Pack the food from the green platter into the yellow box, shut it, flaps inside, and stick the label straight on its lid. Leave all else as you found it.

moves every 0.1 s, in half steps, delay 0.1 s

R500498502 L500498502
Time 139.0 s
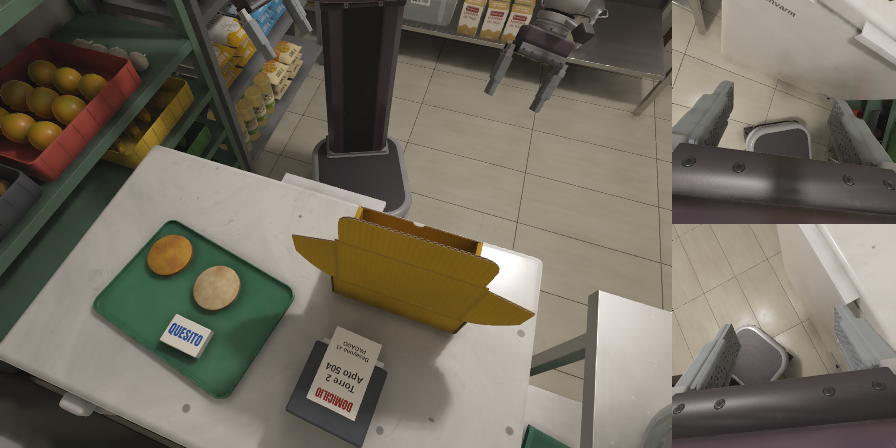C561 R473620420549576458437498422094e453508455 L586640400467580450406473519094e596526441

B502502498
B509508491
B518517483
R505500494 B527525474
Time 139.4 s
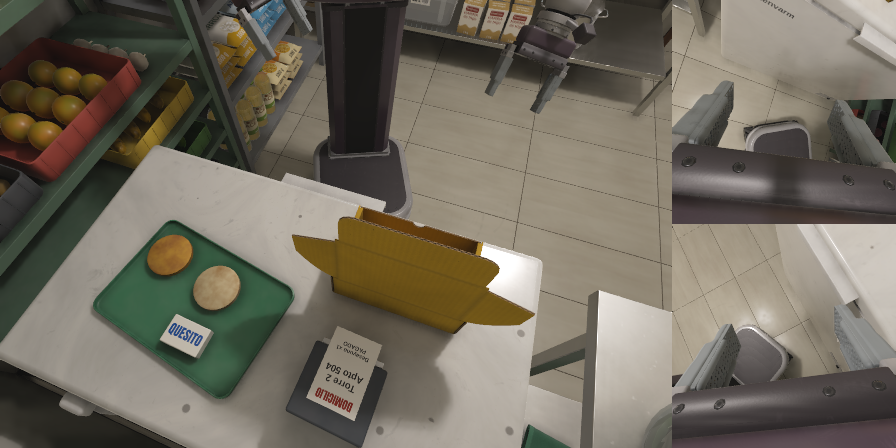C561 R473620420549576457436498423094e454508455 L586639398466580450406473521094e597526439

B534531467
B541536461
B546541457
B548543455
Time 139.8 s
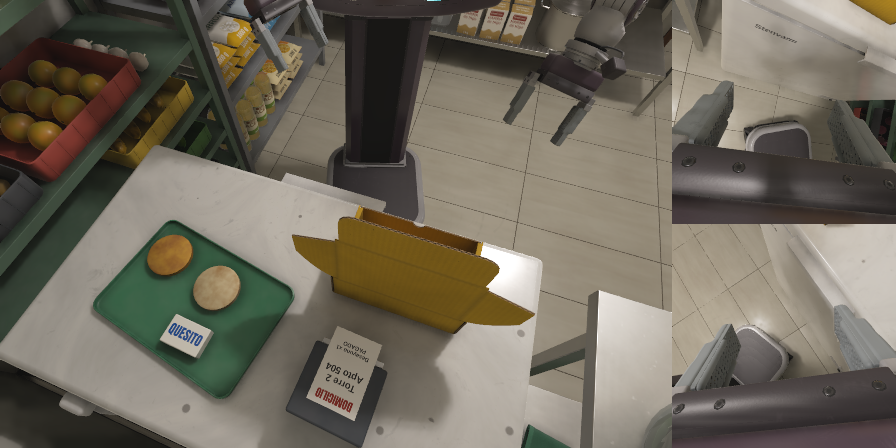C561 R482620409544576452428498430094e464508447 L591640376461580454409473530094e605526418

B549544453
R500500500 B548542453
B546540456
B542537460
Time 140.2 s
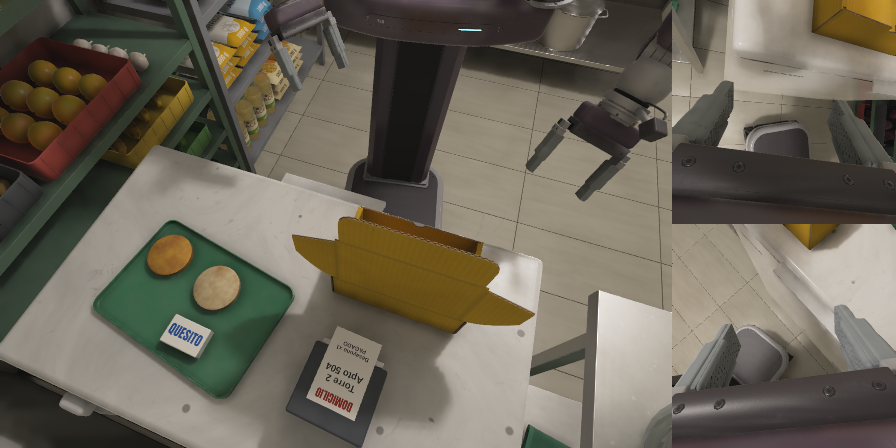C561 R490620394537576447419498441094e478508435 L594640346455580460414473543094e613526387

B535532466
B528526473
B520518481
B511509490
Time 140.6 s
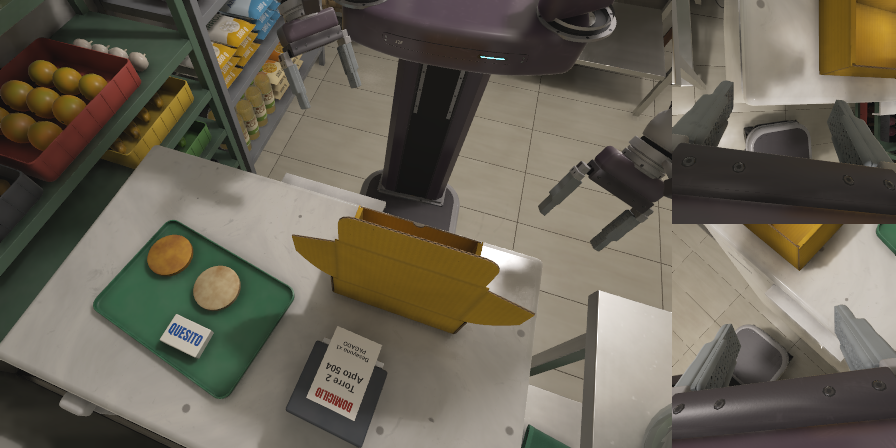C561 R494620383532576444414498449094e487508424 L593640326452580465418472550094e617526363

hold
hold
hold
hold
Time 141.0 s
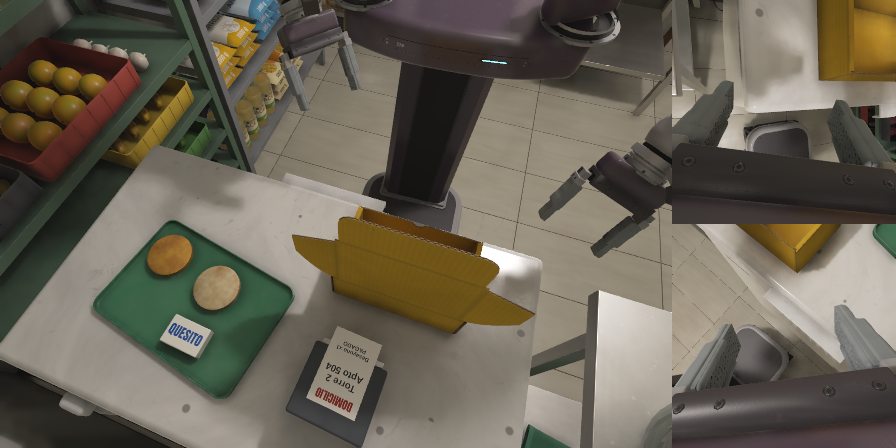C561 R494620383531576443414498450094e488508422 L592640324451580465419473551094e617526358

hold
hold
hold
L499498502
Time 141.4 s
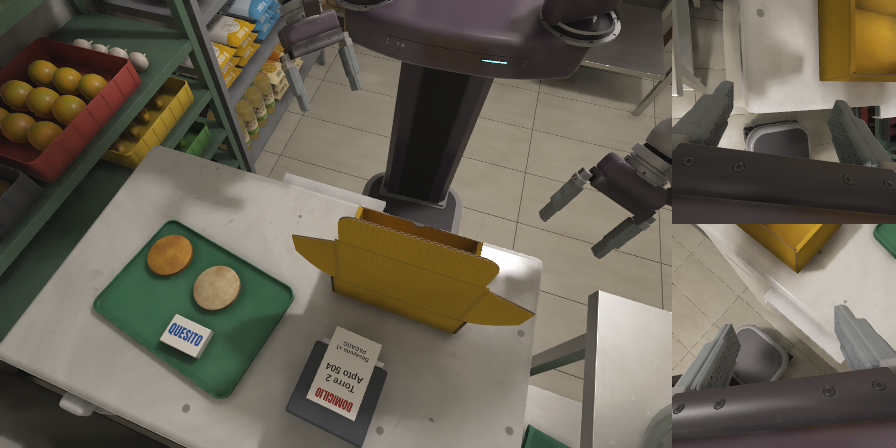C561 R494620382531576443414498450094e488508422 L592640324451580465419473551094e617526358

hold
hold
R479510475502506499500
R457522447502514499500
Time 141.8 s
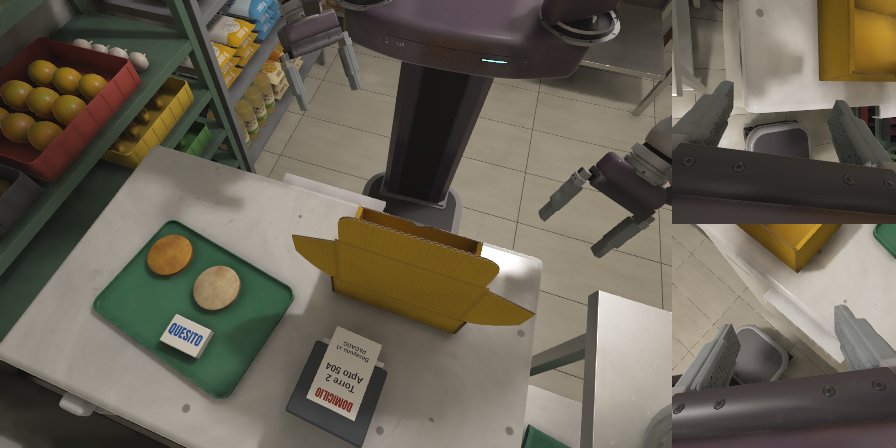C561 R494620382531576443413498450094e488508422 L592640324451580465419473551094e617526358

R442528433502518501500
R437530428502520501500
R434530425502522501500
R435530426502522501500
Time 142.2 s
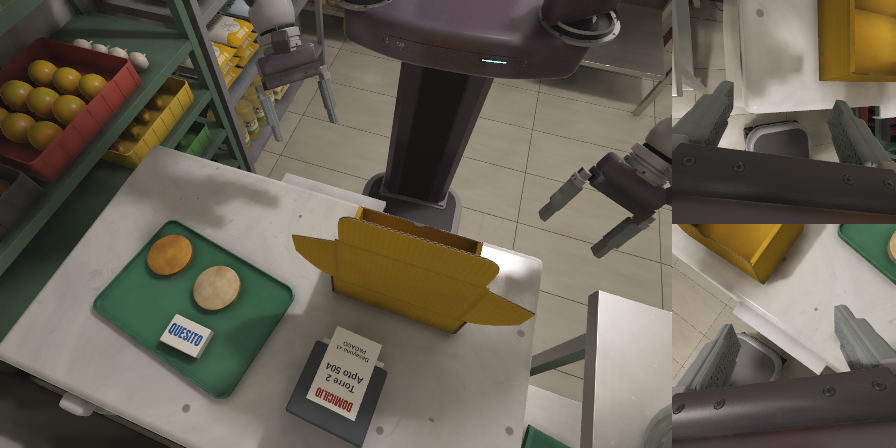C561 R482626367524577441408499462094e482514413 L592640324451580465419473551094e617526358

R434528425502522501500
R436528424502522501500
R434530425502522501500
R435530426502522501500
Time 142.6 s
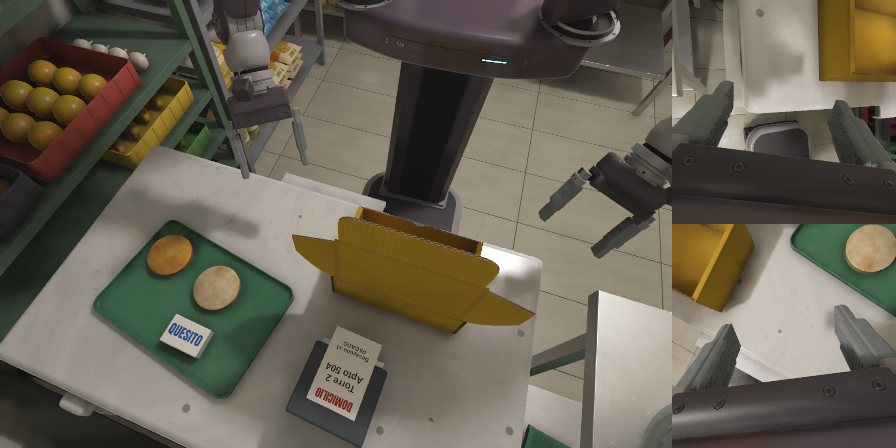C561 R468633350515579440403500476094e476521403 L592640324451580465419473551094e617526358

R434528425503522503500
R435528426503522503500
R437528426502522501500
R437528426502522501500
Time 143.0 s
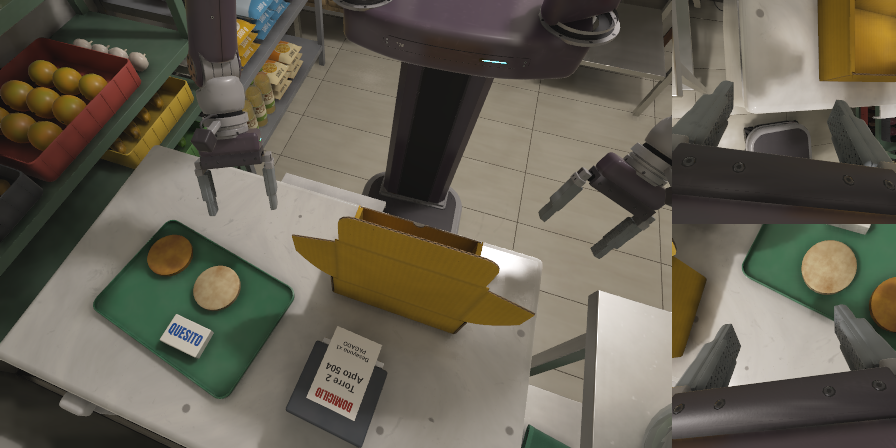C561 R454640334506581441400500491094e472530392 L592640324451580465419473551094e617526358

R440530429502520501500
R446532432501518502500
R461536438501512502500
R473540445501508502500
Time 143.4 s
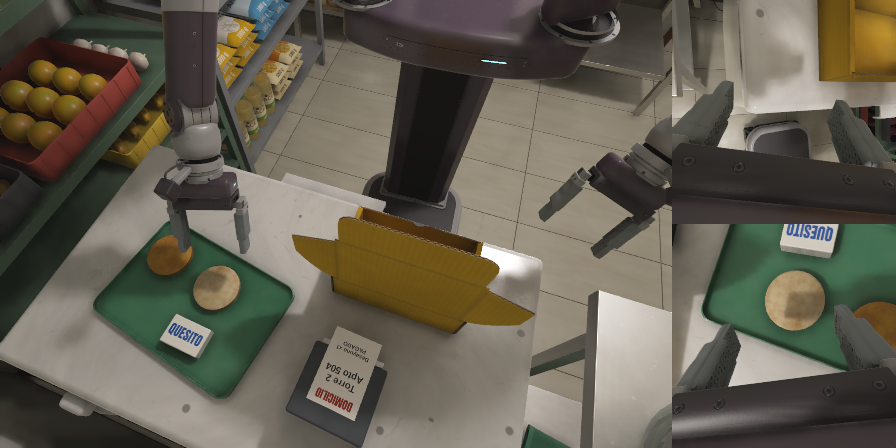C561 R443647319498582442400501504094e467540383 L592640324451580465419473551094e617526358

R484538457
R494530469
R498516484499502502500
R499504496
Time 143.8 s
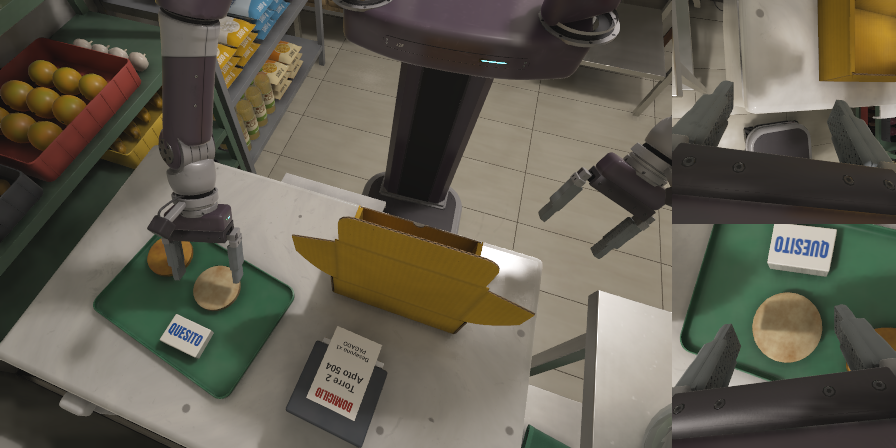C561 R440655310497582443400500507094e466550376 L592640324451580465419473551094e617526358

hold
hold
hold
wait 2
R501496504
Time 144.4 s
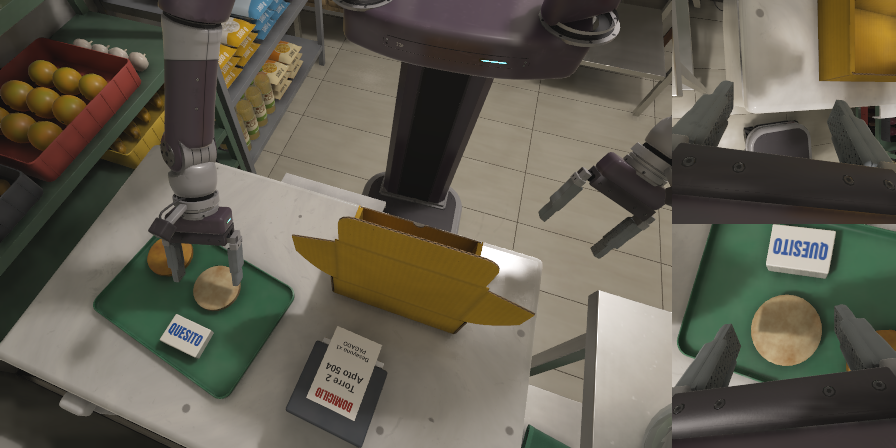C561 R440655310496582443400500507094e466551376 L592640324451580465419473551094e617526358

hold
hold
hold
R503512497
R504526493
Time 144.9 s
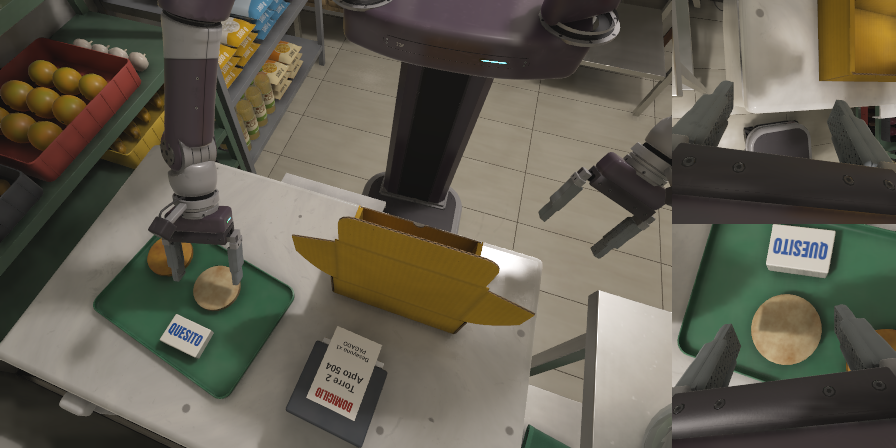C561 R440655310496582443400500507094e466551376 L592640324451580465419473551094e617526358

R503534495
R501532498
R500528500500500500500
R501524502
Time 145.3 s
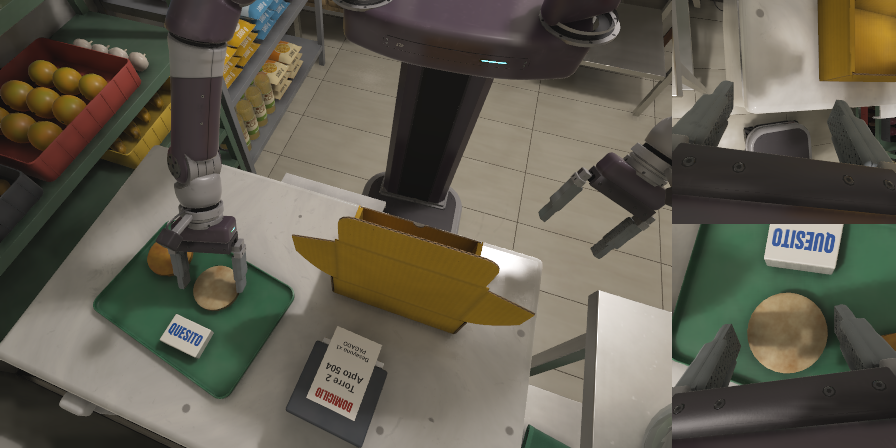C561 R440662309496582443400500507094e466557374 L592640324451580465419473551094e617526358

R501512502
hold
hold
hold
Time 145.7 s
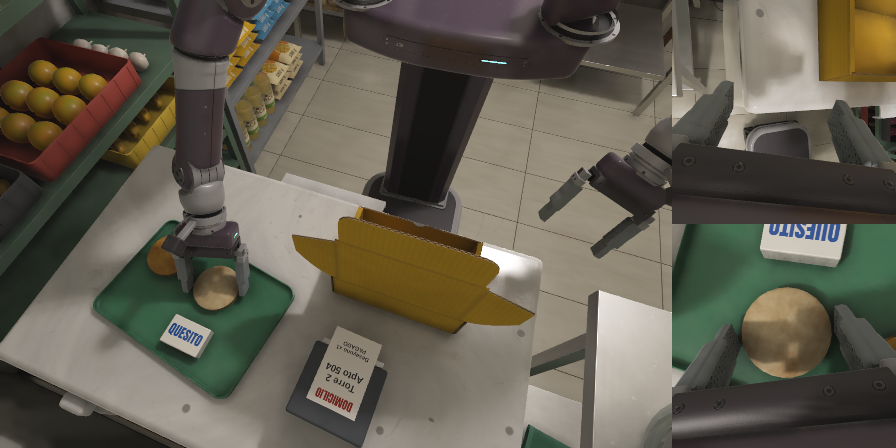C561 R440665309496582443400500507094e466561374 L592640324451580465419473551094e617526358

hold
R501498502500500500497
hold
R501498502500500500497
hold
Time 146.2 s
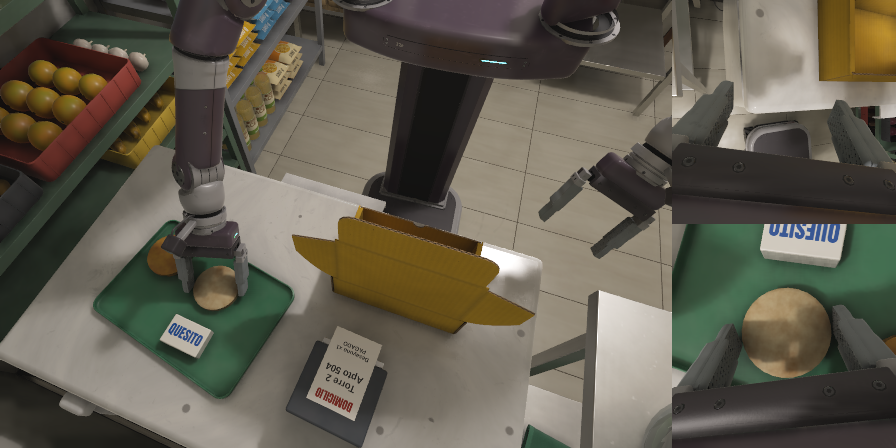C561 R440665309496582443400500507089e466561374 L592640324451580465419473551094e617526358

R501498502500500500497
hold
R501498502500500500497
hold
R501498502500500500497
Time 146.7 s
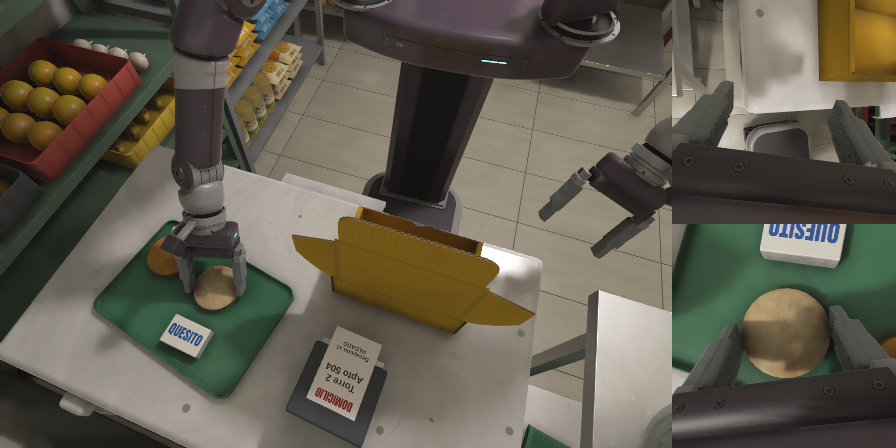C561 R440665309496582443400500507084e466561374 L592640324451580465419473551094e617526358

hold
R502498501498500501497
R503498503498500501497
R501498502500500500497
R501498502500500500497
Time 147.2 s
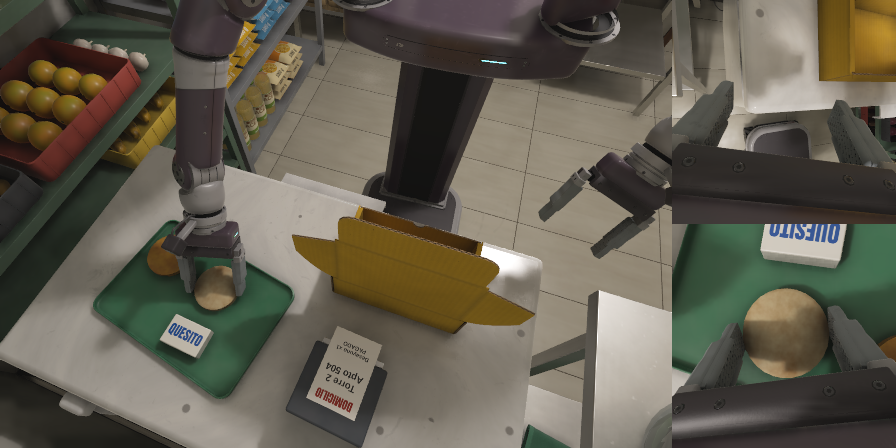C561 R440665309496582443400500507082e466561374 L592640324451580465419473551094e617526358

R501498502500500500497
R501488502500500500497
R501470504500500500497
R501446512500500500497
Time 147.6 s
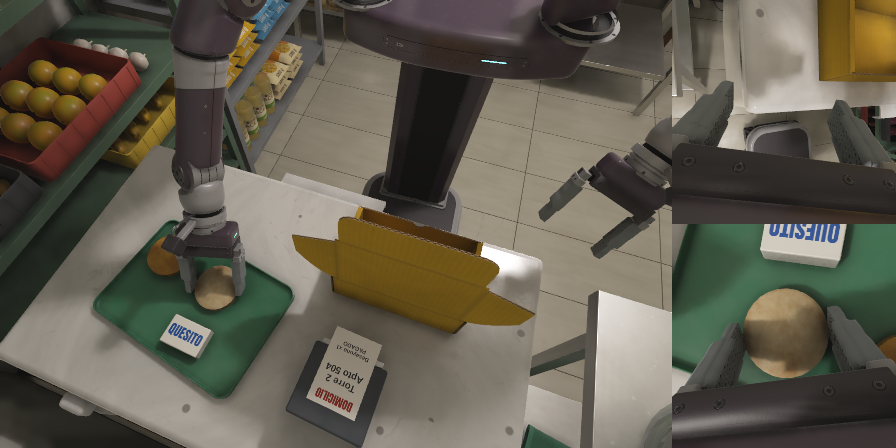C561 R440665309496582443400500507081e466560374 L592640324451580465419473551094e617526358

R504424530500498500497
R513422548500490500500
R523434562499478498497
R535454561499470498500
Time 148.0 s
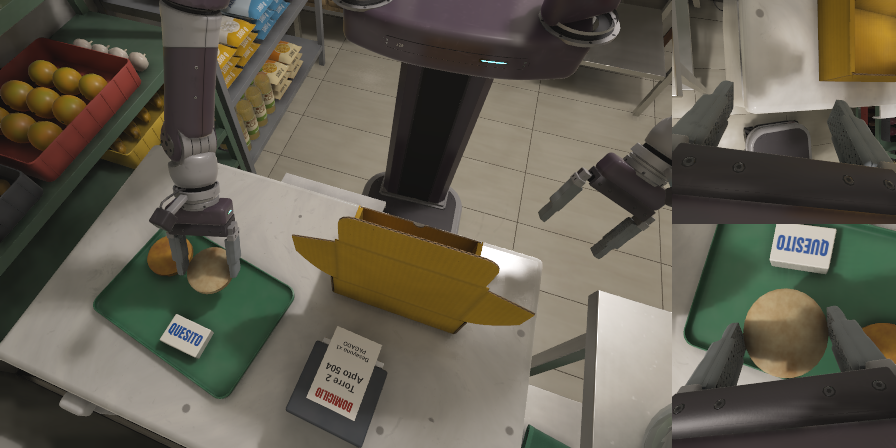C561 R441651314497582443400499504081e467546379 L592640324451580465419473551094e617526358

R551472552499464498500
R569484541502462499500
R584486533502462499497
R596486526499462498500
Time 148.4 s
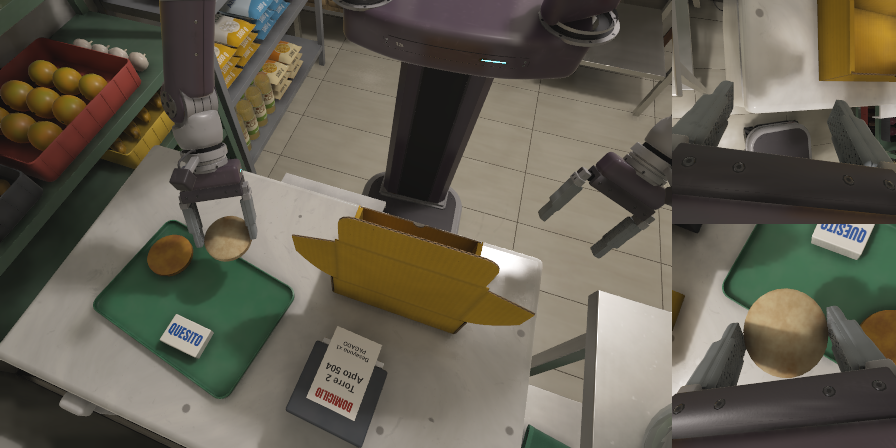C561 R451644325511582444402500480080e468537385 L592640324451580465419473551094e617526358

R605488521499462498500
R610490518499462498500
R611490513501462498500
R612492509501462498500
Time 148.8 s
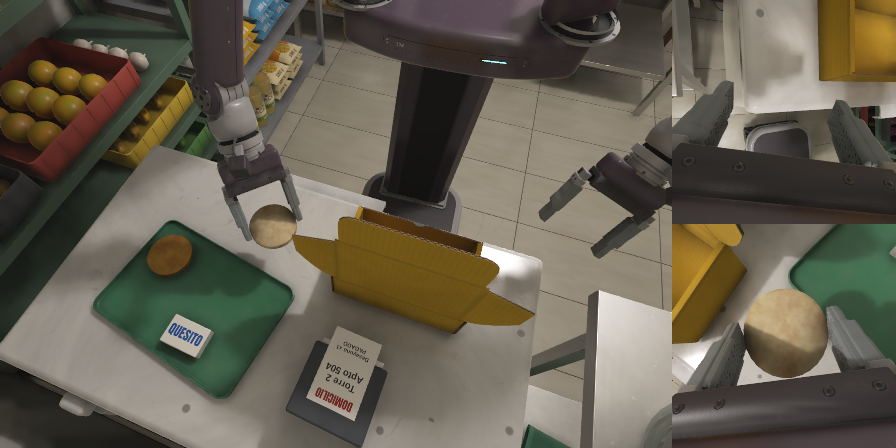C561 R472642329525582449411500455080e475532384 L592640324451580465419473551094e617526358

R609494504500462500500
R607494498500462500500
R605496490499462498500
R601498481499462498500
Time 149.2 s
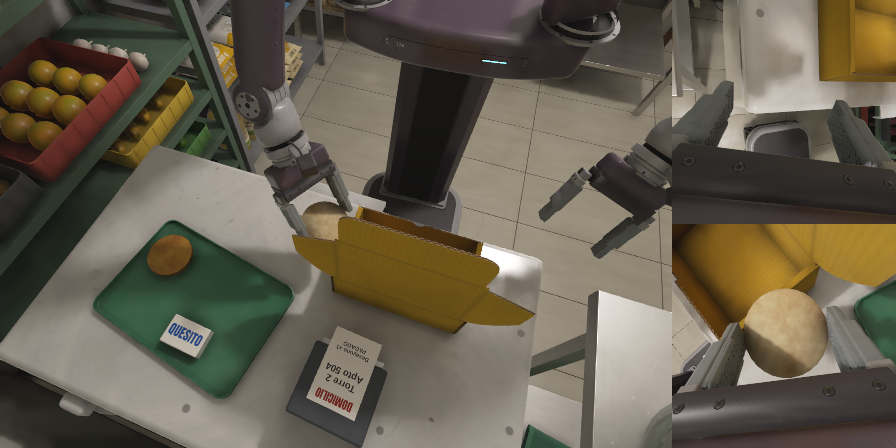C561 R496641329538582458426500433080e485530381 L592640324451580465419473551094e617526358

R596500472499464498500
R594500464499462498500
R591502461499462498500
R581502462499466498500
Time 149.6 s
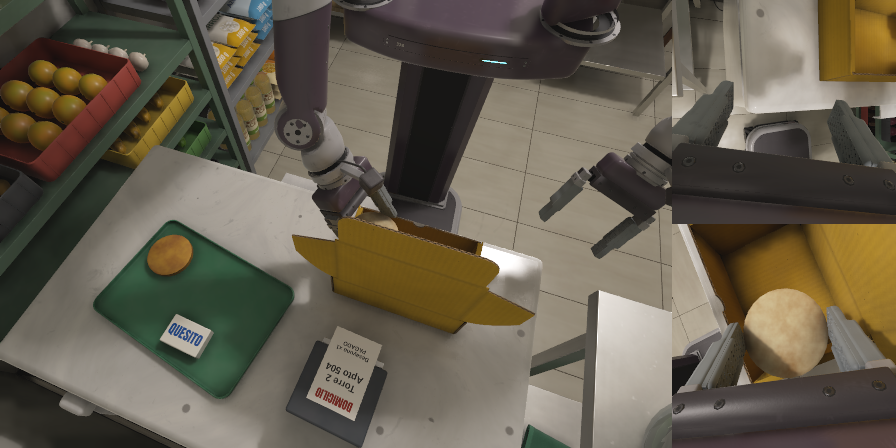C561 R516641323548582470447500415080e496533373 L592640324451580465419473551094e617526358

R566502468500474500500
R544500480500482500500
R521498492
R504498501498498499500
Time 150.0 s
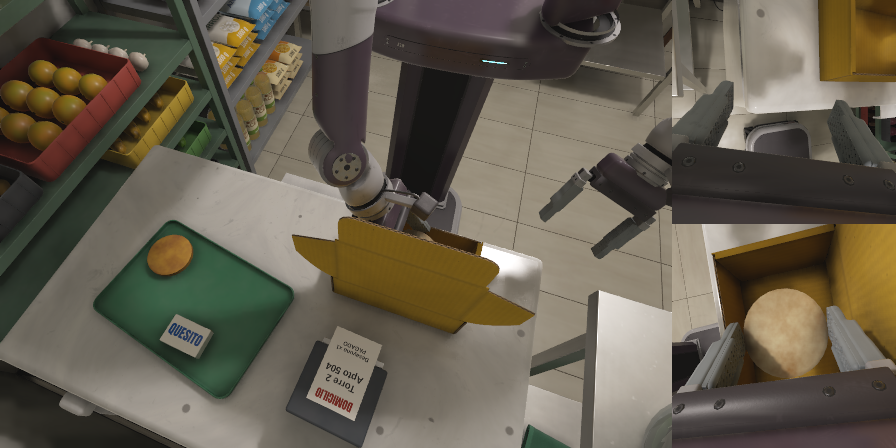C561 R531642316553582481465501406080e503537367 L592640324451580465419473551094e617526358

hold
hold
hold
hold
